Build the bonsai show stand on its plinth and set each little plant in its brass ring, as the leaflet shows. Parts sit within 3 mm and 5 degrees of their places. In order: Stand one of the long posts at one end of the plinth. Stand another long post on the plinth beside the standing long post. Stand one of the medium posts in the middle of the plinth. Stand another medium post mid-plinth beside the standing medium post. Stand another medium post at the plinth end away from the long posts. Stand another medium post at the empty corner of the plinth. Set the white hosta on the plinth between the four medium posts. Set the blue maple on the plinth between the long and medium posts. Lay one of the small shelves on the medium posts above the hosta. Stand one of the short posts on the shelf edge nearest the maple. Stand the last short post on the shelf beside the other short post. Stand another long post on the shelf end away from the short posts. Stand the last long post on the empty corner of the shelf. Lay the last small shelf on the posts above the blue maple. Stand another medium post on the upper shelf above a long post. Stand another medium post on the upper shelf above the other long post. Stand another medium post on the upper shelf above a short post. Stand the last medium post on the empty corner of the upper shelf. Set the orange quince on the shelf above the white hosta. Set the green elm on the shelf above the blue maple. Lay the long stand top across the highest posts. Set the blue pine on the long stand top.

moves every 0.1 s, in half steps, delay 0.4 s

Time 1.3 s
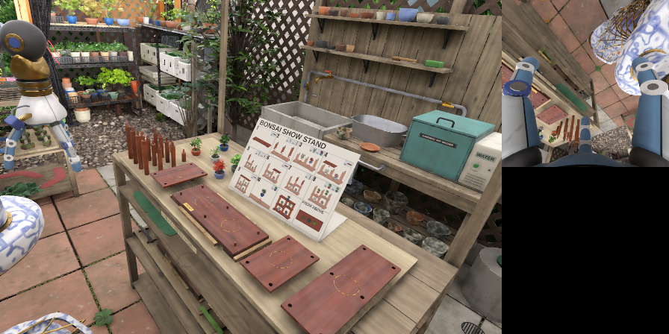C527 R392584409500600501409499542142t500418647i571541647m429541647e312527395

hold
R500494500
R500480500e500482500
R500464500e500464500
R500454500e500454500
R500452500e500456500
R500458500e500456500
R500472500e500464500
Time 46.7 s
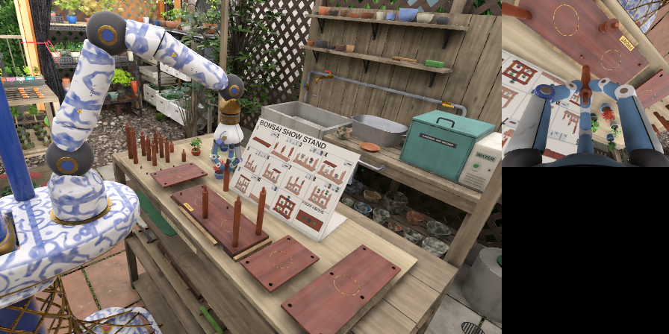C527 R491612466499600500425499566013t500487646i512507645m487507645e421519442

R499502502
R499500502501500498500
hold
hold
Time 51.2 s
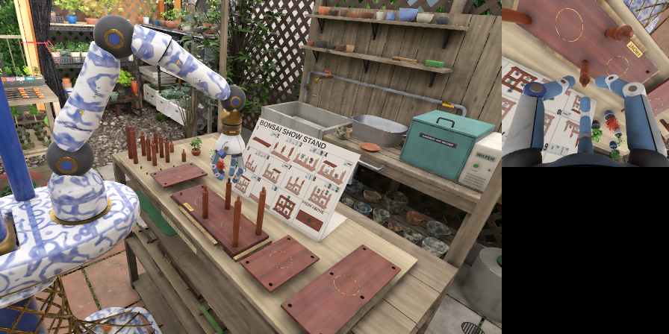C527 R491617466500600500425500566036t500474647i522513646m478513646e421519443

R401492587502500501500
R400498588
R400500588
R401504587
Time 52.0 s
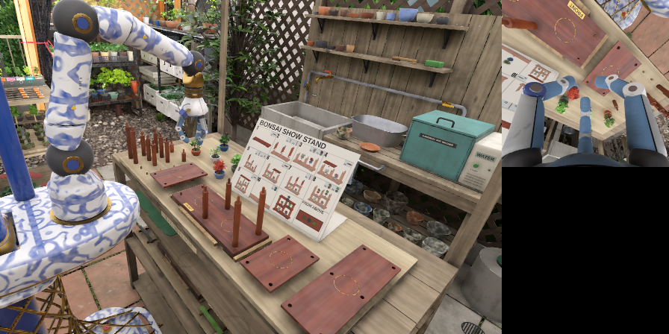C527 R452602499501600499425501566036t500474647i522513646m478513646e400513443

R404532584503500503500
R404540584
R409546580
R420546571
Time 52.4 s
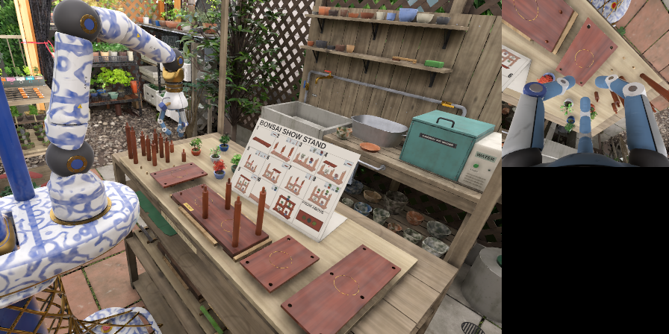C527 R432604517501600499425501566036t500474647i522513646m478513646e400514449

R436542556
R460536534
R481528518
R495520506
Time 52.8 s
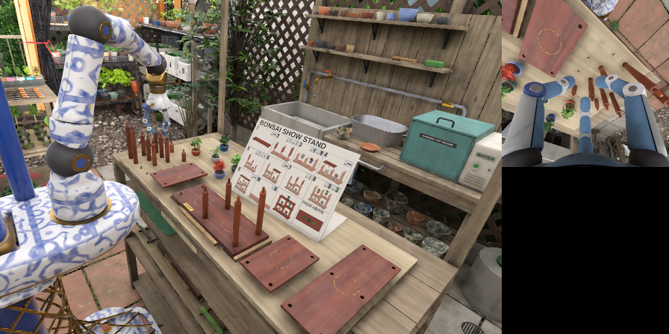C527 R412613533500600499425501566036t500474647i522513646m478513646e402518462

R499512502e493500505
R501506498
hold
hold
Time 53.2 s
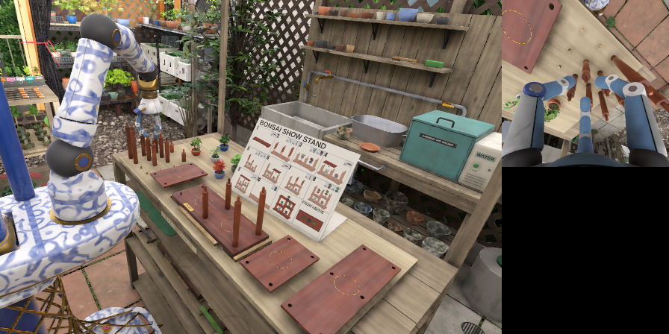C527 R404619540500600499425500566036t500474647i522513646m478513646e402521468

hold
R500510500t500502500i499499501m501500501
R500522500501500498500t500504499i497498499m503498499
R501532498t500503500i499500500m501499500
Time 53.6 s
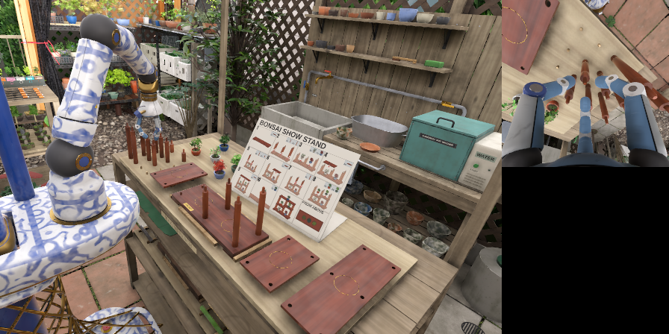C527 R405621540500600500425500566036t500474647i522513646m478513646e401521468

R501536498t500502499i497499499m503498499
R498538499t500507498i491495497m509495497
R500534500t500504501i497498501m503498501
R500522500t500503501i494496501m502499501
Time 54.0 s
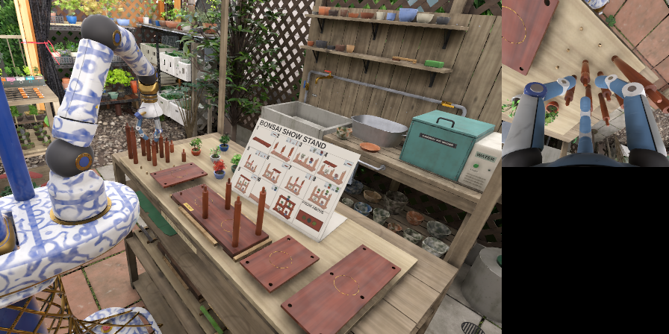C527 R405624540500600500425500566032t500476646i521512646m479512646e402522469

R500510500t500502501i499499502m501500502
Rt500505500i497498501m504498501
Ri497499500m504498500
Rt500506497i492495496m508496496
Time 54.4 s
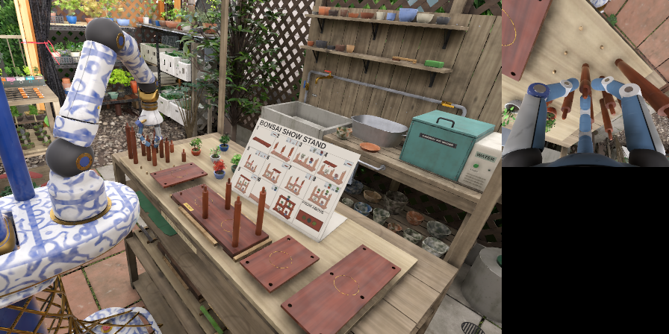C527 R405631540500600500425500566020t500481645i516509645m484509645e403523472

Rt500511494i484491491m514492491
Ri485491491m514491491
R500490500i486492492m513493492
R501478498t500507497i490494495m509495495
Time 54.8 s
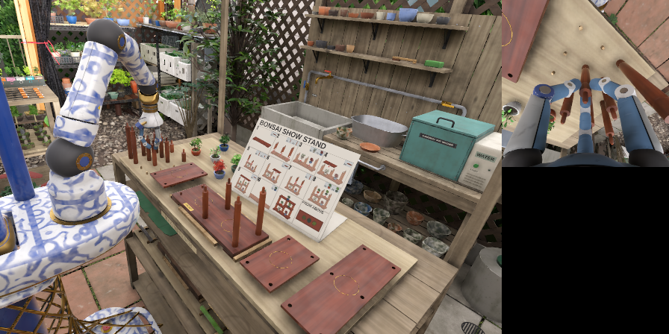C527 R405632540500600500425500566016t500484647i514508647m486508647e403524473

R506472490m510495495
R515468476500504500500i489494494
R534462455500508500500
R550456433500512500500
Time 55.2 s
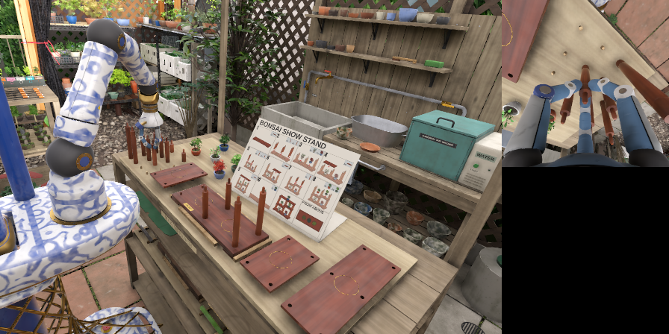C527 R405631540500600500425500566013t500485646i512507646m487507646e403523472

R562454413499516502500
R568454403499518502500
R574458400497520500500t500509495i487492492m512493493
R575466398498520499500t500511494i486491491m514493492
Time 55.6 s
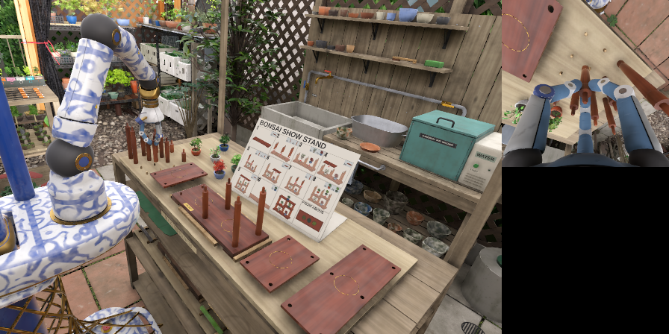C527 R409624533500600501427500569014t500485646i512507646m487508646e401518462

R577478395498520499500i485491491m514492492
R577488392497522500500t500512494i484490490m516492491
R577494392497522500500t500513494i483490489m517491490
R573496397497520500500i483489489
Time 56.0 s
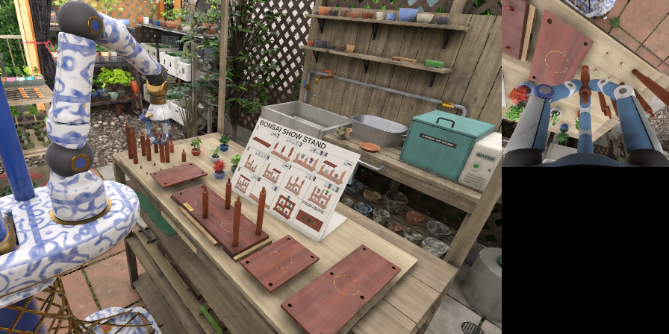C527 R422615516500600501436499577013t500485646i512507646m487507646e398514449

R563496412498514499500
R550496433498510499500
R531506461
R516516487497504500500t500512494i484490490m516491491
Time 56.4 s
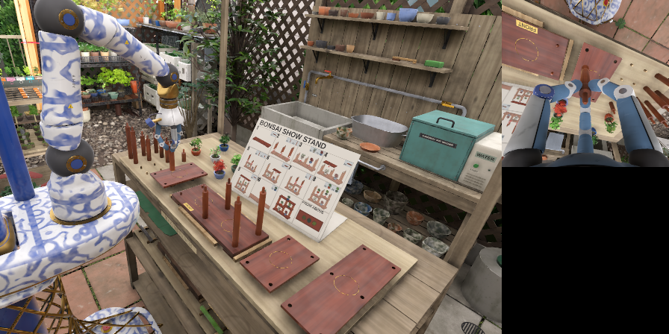C527 R440612492500600501449499586013t500486646i512507646m487507646e392511436

R507518501t500508496i489493494m510495494
R503512503498500499500m510495495
R500506500
Rt500508496
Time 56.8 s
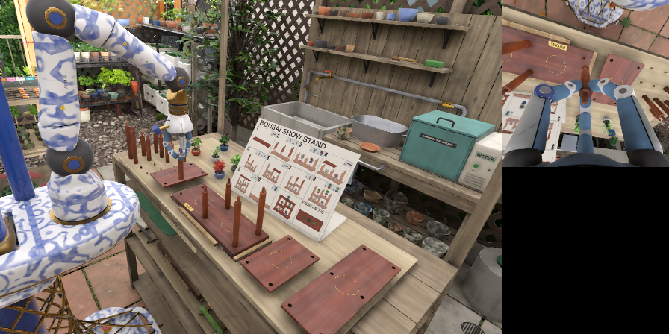C527 R448613480500600501455499589013t500486646i512507646m487507646e393511436

hold
hold
R497506495
R494516489
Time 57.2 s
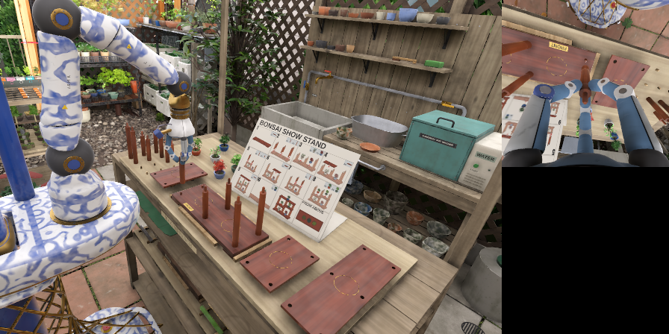C527 R449615480500600500455500589013t500485646i512507646m487508646e394511436

R492528488
R492538491499500502500
R498536499
R503530503
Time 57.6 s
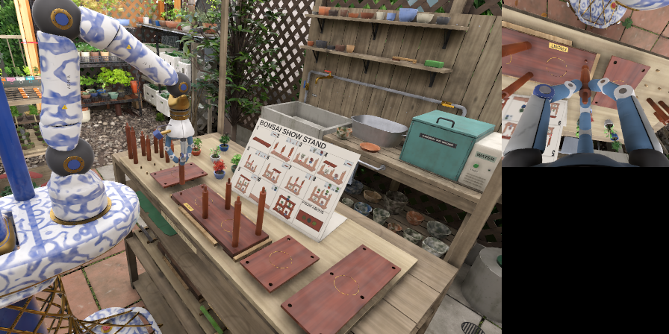C527 R448617479500600500455500589013t500485646i512507646m487508646e394511436

R505522504
R503518503
R502512501
R498508499
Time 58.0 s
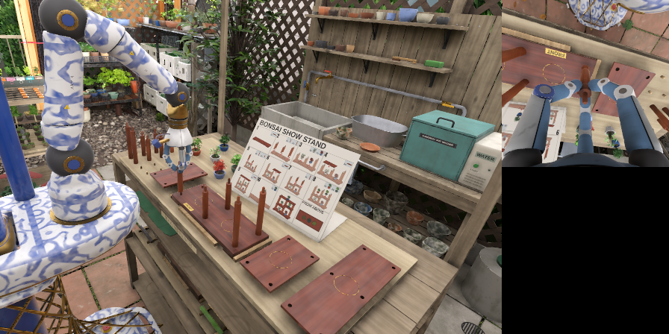C527 R448624479499600499455500590013t500485646i512507646m487508646e398512439

R498504499
hold
R500502500t500510495i487491492m513493493
Rt500509496i488492493m512494494
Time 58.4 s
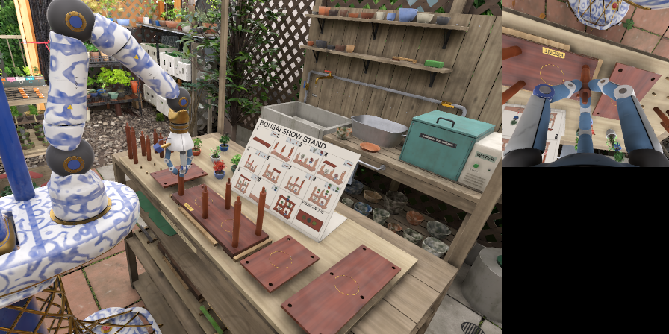C527 R448627479499600499455500590013t500485646i512507646m487508646e399512440

Rt500507496i490493494m510495495
R500498500t500502499i497498499m503498499
Rt500499500i501500500m499500500
R500498500t500499500i501501500m499501500
Rt500498500i501501500m498501500
Rt500498500i502501500m498501500
Rt500495500i506503500m495503500
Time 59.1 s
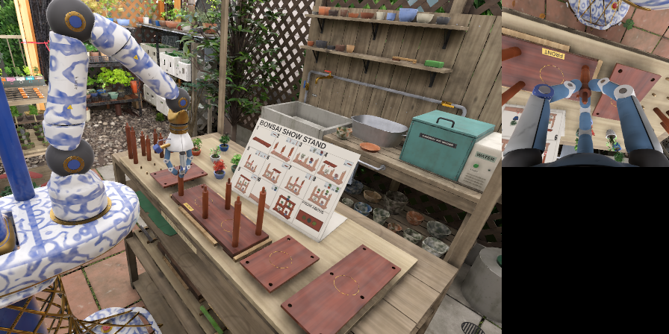C527 R448627479499600499455500590016t500484646i513507646m485508646e399512440

Rt500492500i508505500m493504500
Rm494504500
Rt500495500i505503500
R500496500
R500488500
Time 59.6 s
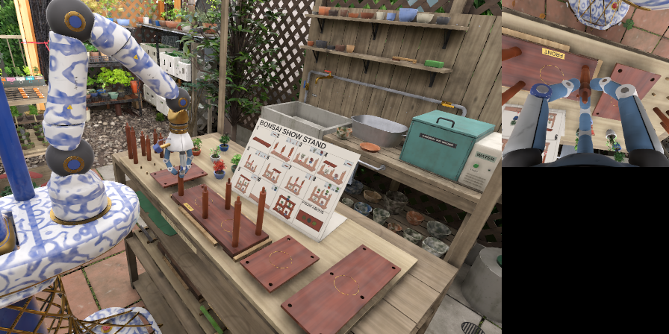C527 R448627479499600499455500590024t500480646i517509646m482510646e399512440

R502478501
R507472514
R512472532
R522474566
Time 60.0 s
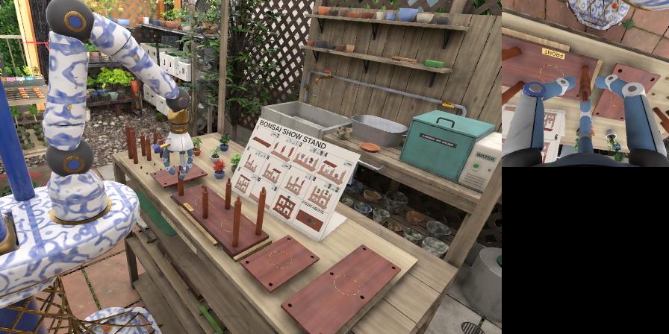C527 R448626479499600499455500590036t500474646i523513646m477513646e399512440

R524476598
R512480621
R491486630
R467492630503500500500
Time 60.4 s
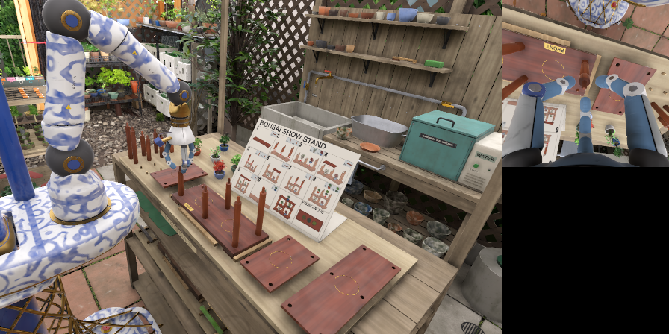C527 R449621482500600499455500590037t500474646i523513646m477513646e398512440

R448498624
R429500619504500498500
R417502611
R408502603
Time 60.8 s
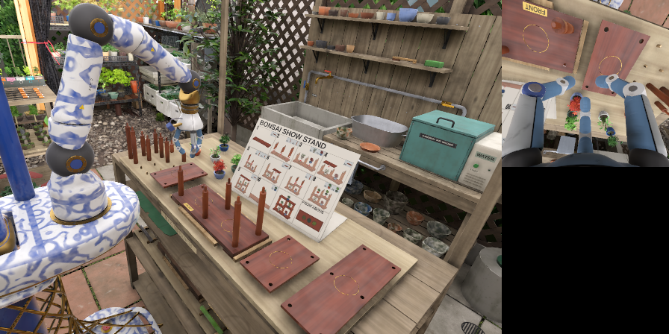C527 R450617508499600499455501590037t500474646i523513646m477513646e408517454

R405504598
R410504583
R423504568
R448508542
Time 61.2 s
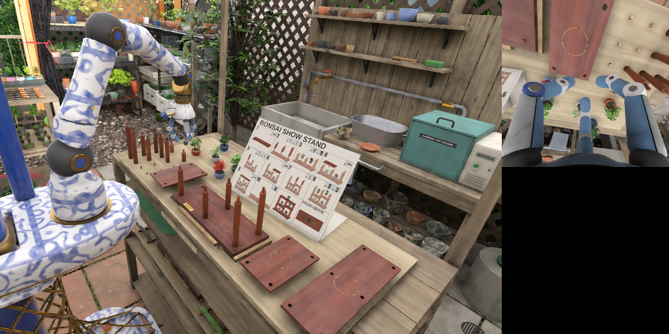C527 R438617529500600499455500590037t500474646i523513646m477513646e408520463

R473514522
R491514508
R499512502
hold
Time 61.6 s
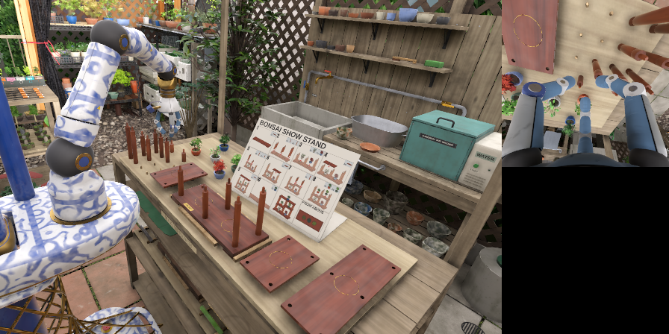C527 R419617547500600499456501590037t500474646i523513646m477513646e405525473

R501502498
hold
hold
R501510498i499500500m501500500
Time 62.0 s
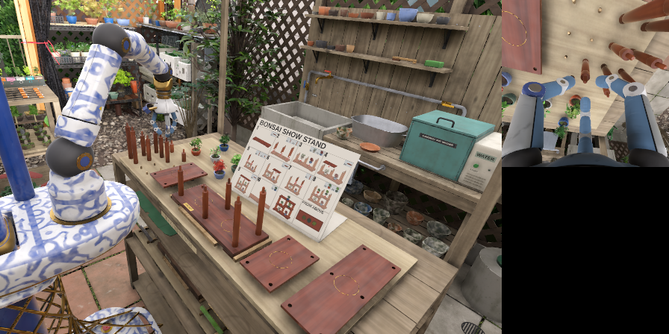C527 R416620550500600500455500590037t500474646i523513646m477513646e404526476

R500522497t500504499i494497498m506497498
R498534499t500501500i498499500m501499500
R498538499t500506501i495497501m504497501
R500538500t500510501i492495501m507496501
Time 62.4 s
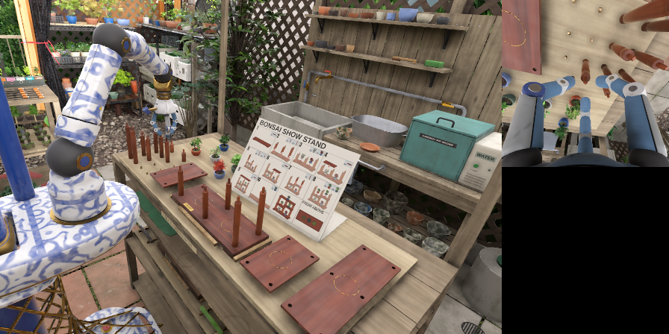C527 R416621550500600500455500590037t500474646i523513646m477513646e405526476

R501534498t500506500i496497500m505497500
R500524500t500506497i491495496m509495496
R500512500t500502500i498499500m502499500
Rt500503499i496498498m504498498
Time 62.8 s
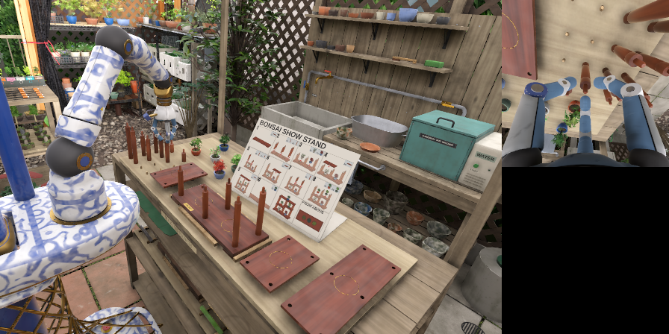C527 R416629550500600500456500590025t500480647i518510647m482510647e405528479

Rt500509497i489494495m511494495
Rt500515492i481489488m519489488
R500500500t500516492i480488488m520489488
R500498500t500515492i481489488m519489488
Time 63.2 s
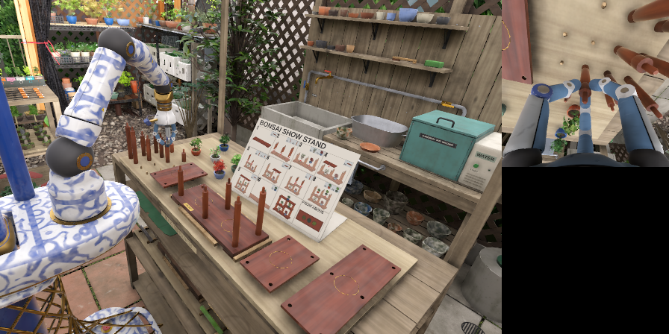C527 R416632550500600500456500590016t500484646i514508646m486508646e406529480

R500490500
R501478498
R508472491500502500500
R517468480500506500500
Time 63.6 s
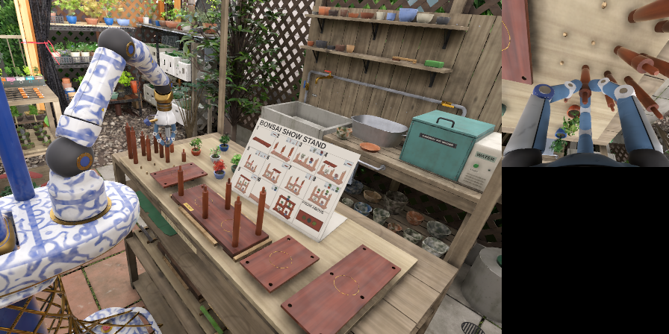C527 R416632550500600500456500590013t500486645i512507645m488507645e406529480

R537462458500512500500
R555456436500516500500
R569454420500522500500
R579454412498524499500
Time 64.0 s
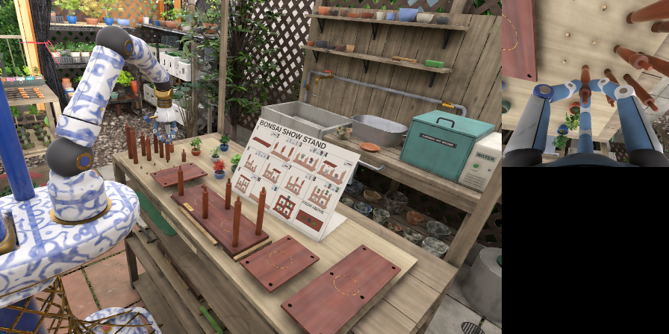C527 R418627548500600500457500590013t500486645i512507645m488507645e406527477

R583458408498526499500
R582466405497526500500
R585478402499528502500
R587488403500528500500
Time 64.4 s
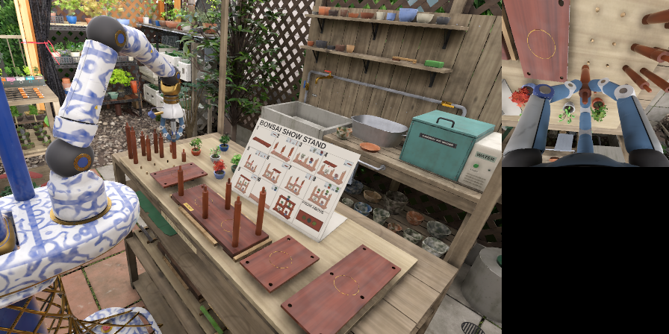C527 R431618533500600501471499596013t500486645i512507645m488507645e406520464

R587494403498526499500
R582494405497524500500
R569494420497520500500
R555496439498516499500
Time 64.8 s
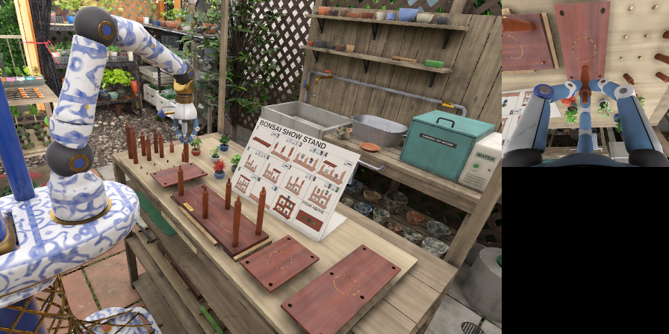C527 R449613513500600501490499599013t500486645i512507645m488507645e405516452

R534504466
R519514487498504499500
R508516499
R504512501
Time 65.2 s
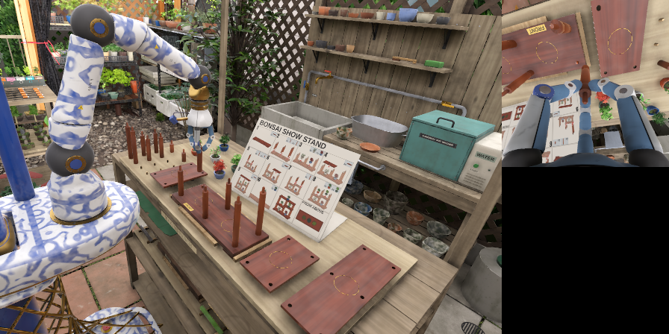C527 R464612496500600501505499600013t500486645i512507645m488507645e407515448

R500506500
hold
hold
R494508498
